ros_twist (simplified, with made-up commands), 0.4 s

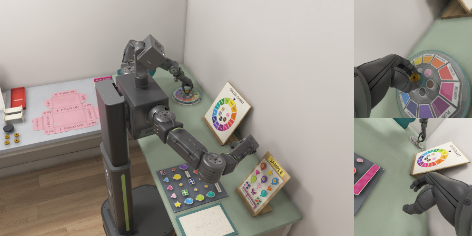R 418 -323 117, 0 0 -100, 35 94 0, 45, tips 12 11 105, 20 68 105, 5 68 105, -8 34 55, -18 33 50. L 524 374 46, -1 1 -100, -94 35 1, 17, tips 12 -25 104, 20 -55 105, 4 -55 105, -9 -34 48, -18 -33 44. Base. Camera -395 -1153 1265, 38 67 -64, 89 -45 5

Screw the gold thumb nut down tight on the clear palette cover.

right_twist: {linear: {x: 0.000, y: -0.001, z: 0.000}, angular: {x: 0.00, y: 0.00, z: 0.00}}
right_gripper: {position: 0.044}
right_thumb: {thumb_x: 0.000, thumb_y: 0.000, thumb_z: 0.000}
right_index: {index_x: 0.000, index_y: 0.000, index_z: 0.000}
right_middle: {middle_x: 0.000, middle_y: 0.000, middle_z: 0.000}
right_ring: {ring_x: 0.000, ring_y: 0.000, ring_z: 0.000}
right_little: {little_x: 0.000, little_y: 0.000, little_z: 0.000}
left_twist: {linear: {x: 0.000, y: -0.002, z: 0.001}, angular: {x: 0.00, y: 0.00, z: -1.72}}
left_gripper: {position: 0.003}
left_thumb: {thumb_x: 0.000, thumb_y: 0.000, thumb_z: 0.000}
left_index: {index_x: -0.001, index_y: -0.004, index_z: 0.000}
left_middle: {middle_x: 0.002, middle_y: -0.002, middle_z: 0.003}
left_ring: {ring_x: 0.001, ring_y: -0.002, ring_z: -0.003}
left_little: {little_x: 0.000, little_y: 0.000, little_z: 0.000}
cmd_vel: {linear: {x: 0.000, y: 0.000}, angular: {z: 0.000}}
